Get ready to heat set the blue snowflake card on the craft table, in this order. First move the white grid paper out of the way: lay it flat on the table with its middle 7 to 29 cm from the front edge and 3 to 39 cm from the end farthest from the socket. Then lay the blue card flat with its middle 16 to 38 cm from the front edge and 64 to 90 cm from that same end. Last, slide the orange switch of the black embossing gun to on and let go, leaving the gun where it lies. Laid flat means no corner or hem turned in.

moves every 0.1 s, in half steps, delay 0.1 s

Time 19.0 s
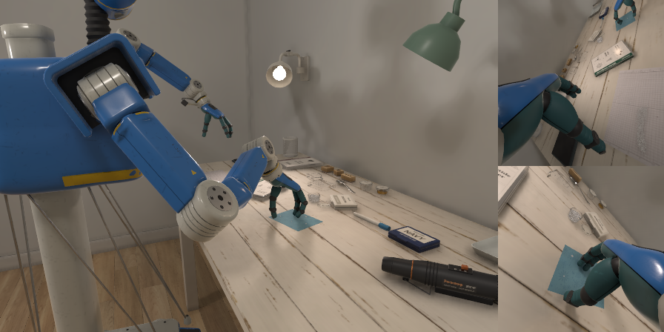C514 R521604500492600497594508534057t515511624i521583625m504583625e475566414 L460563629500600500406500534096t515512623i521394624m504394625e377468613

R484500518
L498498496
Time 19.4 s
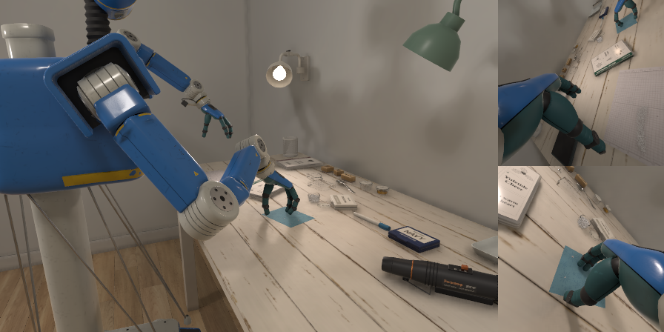C514 R517604506492600497593509534057t515511624i521583625m504583625e475568419 L460564629500600500406500534096t515512623i521394624m504394625e377469613

R500496497
R500478497500504500500m501500501
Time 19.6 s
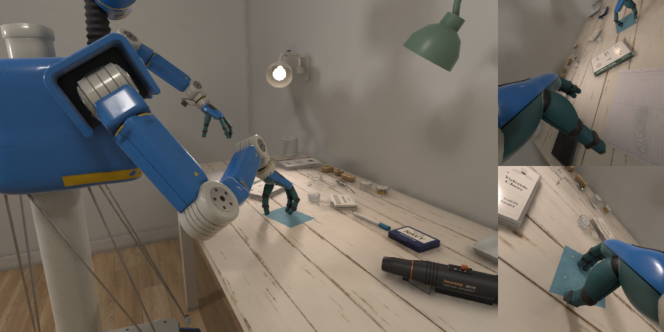C514 R517604506492600497593509534057t515511624i521583625m504583625e475568419 L460564629500600500406500534096t515512623i521394624m504394625e377469613

R501452496500508500500
R505426488501514499500
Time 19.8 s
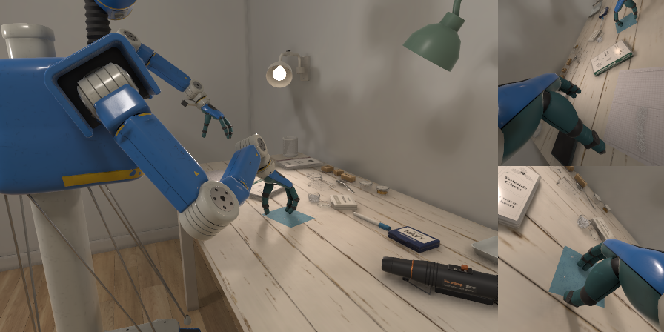C514 R517602505492600497594509533057t515511624i521583625m505583625e475567419 L460564629500600500406500534096t515512623i521394624m504394625e377469613

R512412478501516499500m499500499
R526416459500518500500
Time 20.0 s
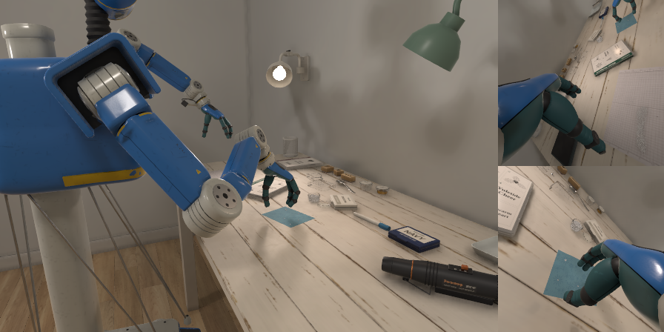C514 R517595505492600498595508529057t515511624i521583625m505583626e477566420 L460564629500600500406500534096t515512623i521394624m504394625e377469613

R541426440500520500500e526468480
R551448425500520500500
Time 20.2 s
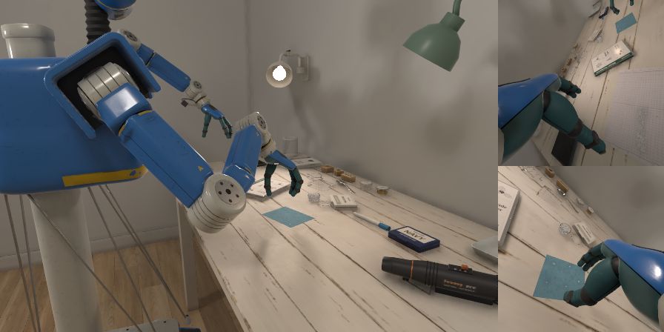C514 R520586501492600498597508522057t516511624i521583625m504583625e479564419 L460564629500600500406500534096t515512623i521394624m504394625e377469613

R558468415499518499500
R559484413499518499500
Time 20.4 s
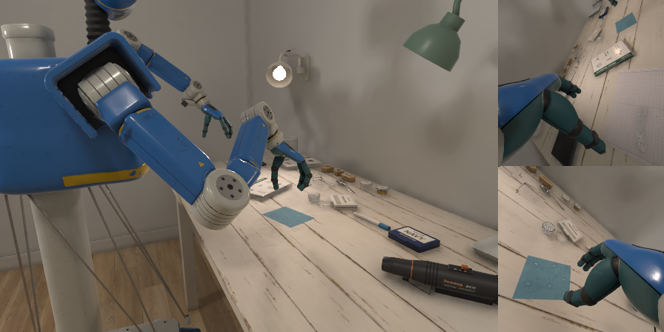C514 R526580493492600499599508515057t516511624i521583625m504583625e481561415 L460564629500600500406500534096t515512623i521394624m504394625e377469613

R562490410499520499500
R560496412500520500500
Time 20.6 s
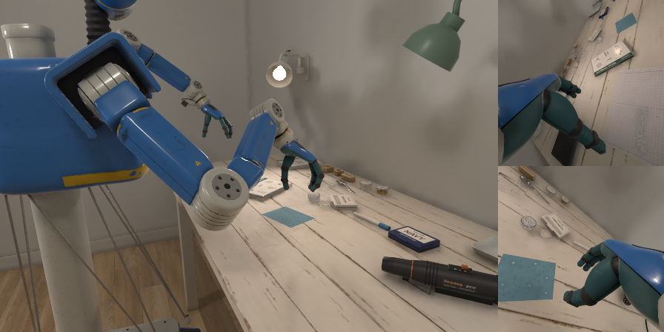C514 R532578484493600499599507508057t516511624i521583625m504583625e480559410 L460564629500600500406500534096t515512623i521394624m504394625e377469613

R560496412500520500500
R560494412500518497500
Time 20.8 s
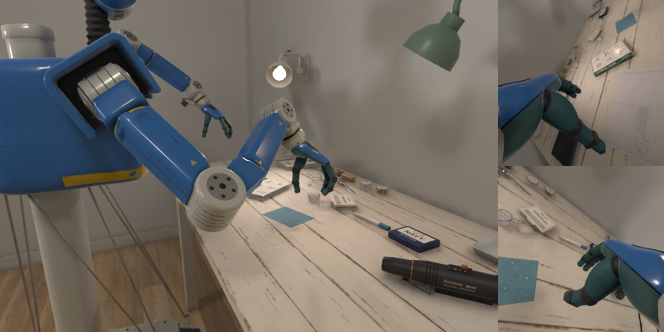C514 R539578474492600500600508501057t516511624i521583625m504583625e479557406 L460564629500600500406500534096t515512623i521394624m504394625e377469613

R559494410500518497500
R560496409499520499500e498476469
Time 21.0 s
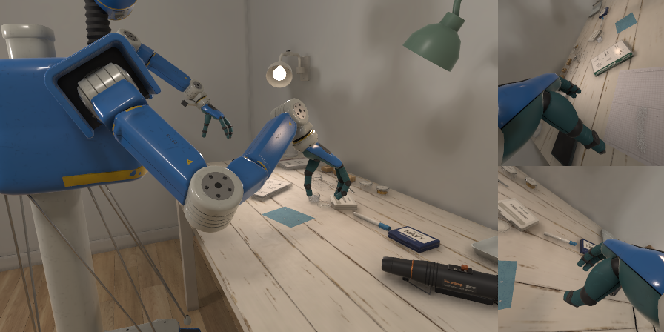C514 R546577465493600500600507494057t516511624i521583625m504583625e478555402 L460564629500600500406500534096t515512623i521394624m504394625e377469613

R560496412499520499500
R560494412500520497500
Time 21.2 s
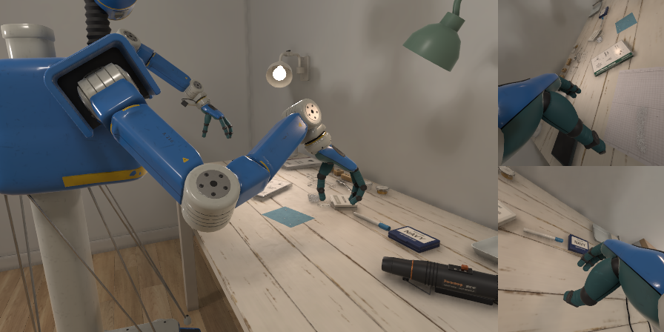C514 R552577455493600501599507486057t516511624i521583625m504583625e478553398 L460564629500600500406500534096t515512623i521394624m504394625e377469613

R560494412500520497500 L499498499
R560494412500518497500
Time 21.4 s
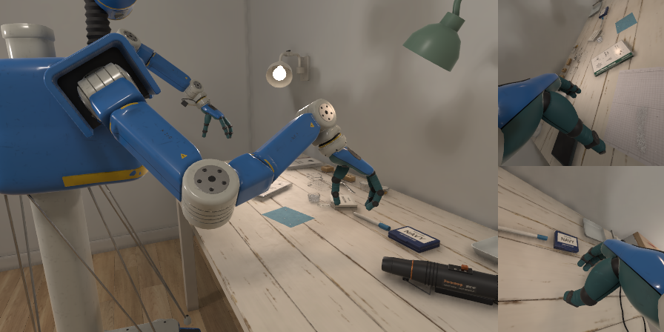C514 R559577446493600501598507479057t516511624i521583625m504583625e478551396 L460564629500600500406500534096t515512623i521394624m504394625e377469613

R560494412501518499500
R559494410500520500500
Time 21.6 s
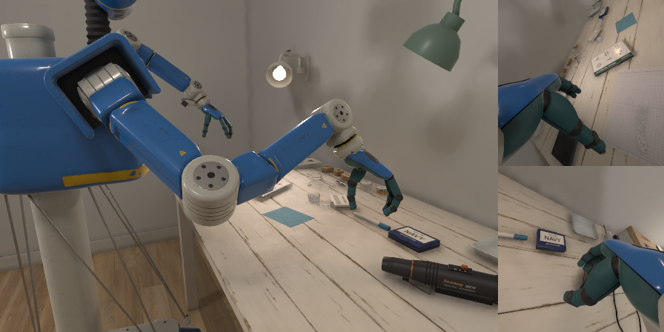C514 R566576436494600502596506472057t516511624i521583625m504583625e479549395 L460564629500600500406500534096t515512623i521394624m504394625e377469613

R559494410499520499500
R559496413498518496500
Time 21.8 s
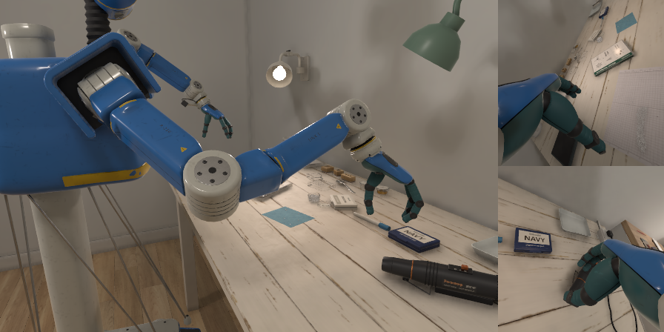C514 R573576427494600502593507465057t516511624i521583625m504583625e481546395 L460564629500600500406500534096t515512623i521394624m504394625e377469613

R559500413500518497500
R552518423499512499500
